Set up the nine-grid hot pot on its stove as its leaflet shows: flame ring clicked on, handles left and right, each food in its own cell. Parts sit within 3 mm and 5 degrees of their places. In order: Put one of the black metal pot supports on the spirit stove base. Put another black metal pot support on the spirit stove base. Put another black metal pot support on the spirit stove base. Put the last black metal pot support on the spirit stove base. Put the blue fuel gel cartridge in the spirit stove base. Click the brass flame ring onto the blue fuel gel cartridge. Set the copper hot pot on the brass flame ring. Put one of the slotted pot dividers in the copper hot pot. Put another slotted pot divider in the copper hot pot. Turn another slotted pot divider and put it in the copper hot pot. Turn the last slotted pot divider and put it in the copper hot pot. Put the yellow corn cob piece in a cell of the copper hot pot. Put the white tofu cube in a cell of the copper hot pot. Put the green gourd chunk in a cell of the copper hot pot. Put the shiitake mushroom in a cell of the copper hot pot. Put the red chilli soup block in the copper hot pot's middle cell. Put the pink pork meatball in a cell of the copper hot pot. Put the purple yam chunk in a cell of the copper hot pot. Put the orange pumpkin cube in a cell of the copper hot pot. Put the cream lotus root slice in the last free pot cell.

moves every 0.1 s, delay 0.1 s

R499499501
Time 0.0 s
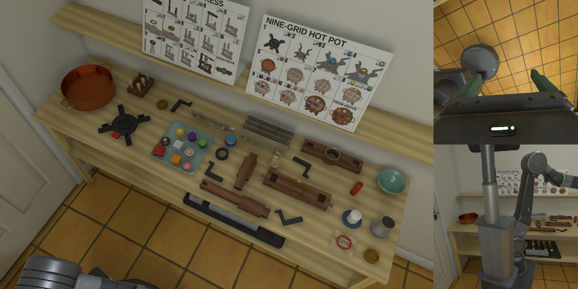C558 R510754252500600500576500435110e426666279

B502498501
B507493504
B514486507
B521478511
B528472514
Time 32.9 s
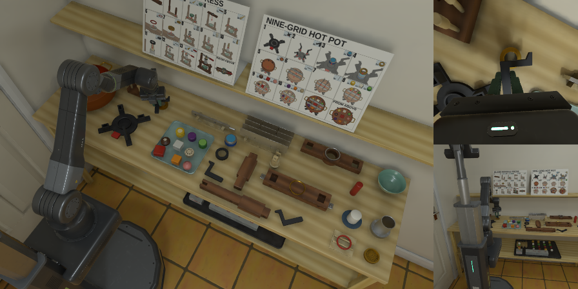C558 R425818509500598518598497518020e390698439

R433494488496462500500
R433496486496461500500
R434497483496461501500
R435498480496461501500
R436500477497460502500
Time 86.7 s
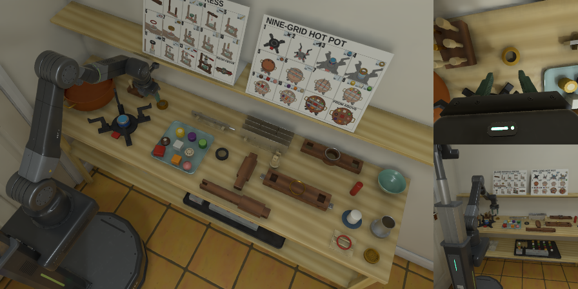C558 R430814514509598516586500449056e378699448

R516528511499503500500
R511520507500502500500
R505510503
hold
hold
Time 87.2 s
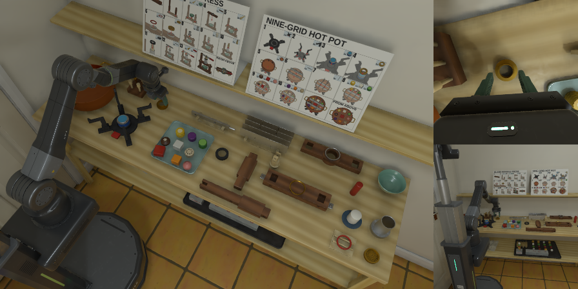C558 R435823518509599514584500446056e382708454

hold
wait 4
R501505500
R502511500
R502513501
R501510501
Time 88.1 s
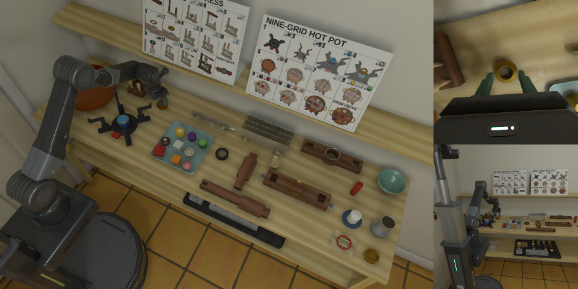C558 R436826518509598515584500446056e383711455

R500505500
hold
R499499499
R499499499500500500460
R499499499500500500460
R500499500500500500460
hold
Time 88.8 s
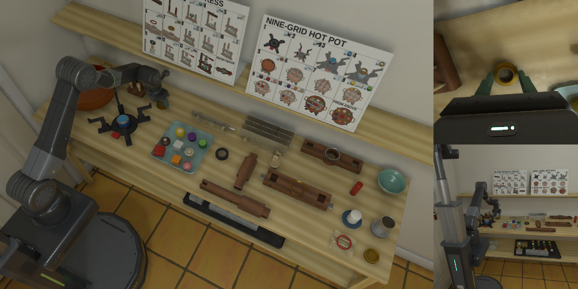C558 R436829519509599514584500446056e383712456

hold
R499499499500500500461
hold
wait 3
R500492499
R499485497
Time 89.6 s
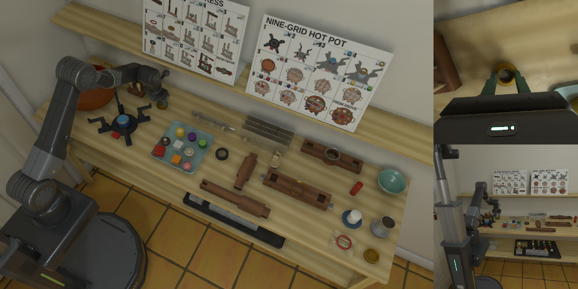C558 R436828519509599514584500446039e383711455

R493486490500499500500
R485490484500498501500
R475484487500496500500
R465476492501494499500
R453473491500493499500
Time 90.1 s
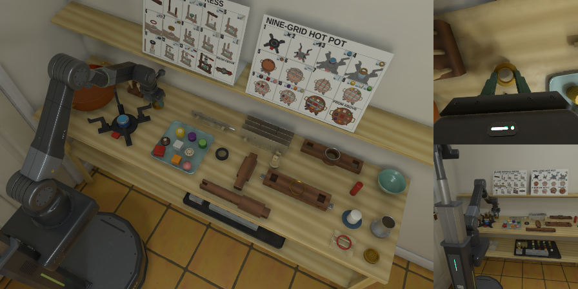C558 R428820514509598515587500450039e376700450

R446474486500493500500
R446476477500494501500
R450479468500496501500
R459485459
R468493456
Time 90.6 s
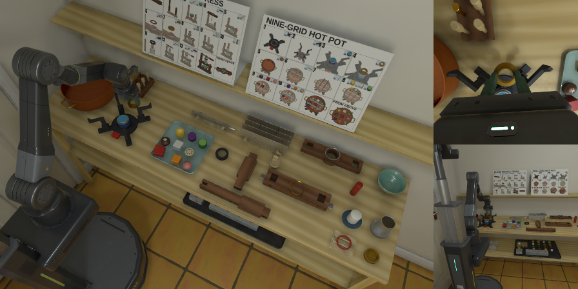C558 R401808502507598517591500459039e361683435

R480504464
R488513475499501500500
R495516487
R498514495
R500508499
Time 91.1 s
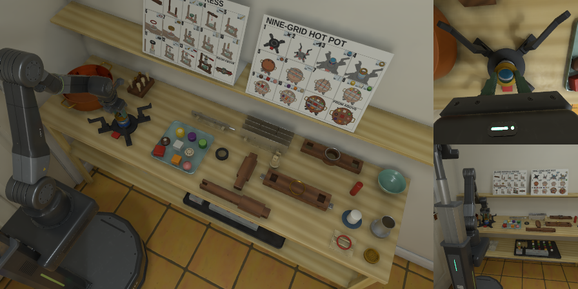C558 R393813488507598516591500458039e358681433

hold
hold
R500499499
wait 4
R500500500
R500501500
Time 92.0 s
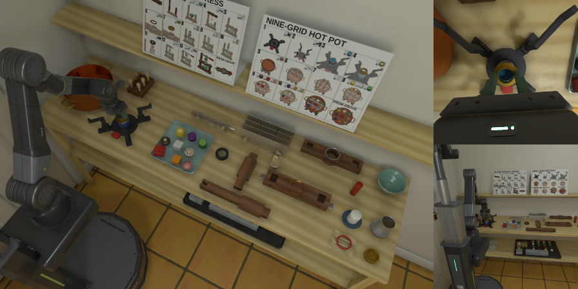C558 R393814488507598516591500458039e359682434

R500503500
R500505499
R500506499
R500505499
R500503499
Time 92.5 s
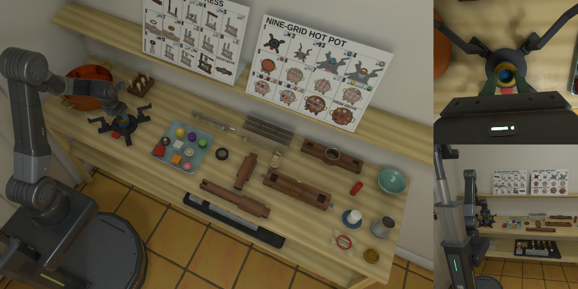C558 R393817489507598516591500458039e359683436

hold
hold
R500504499
R500508499
R500511499
R499514499
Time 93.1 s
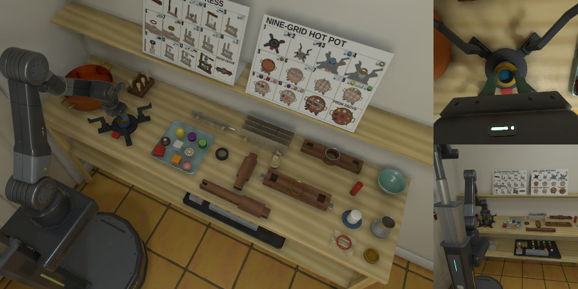C558 R393818489508598517591500458039e359684437

R500513499
hold
hold
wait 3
R500508499
R500504499
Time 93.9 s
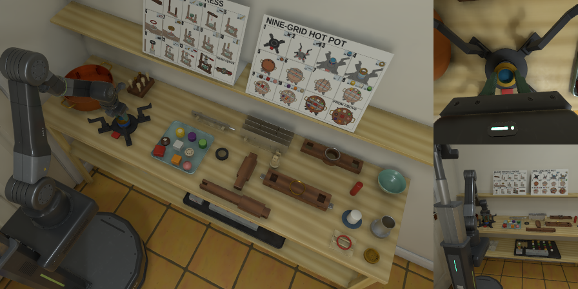C558 R393818489508598517591500458039e359684436

R500499499
R500495499
hold
R499496499
hold
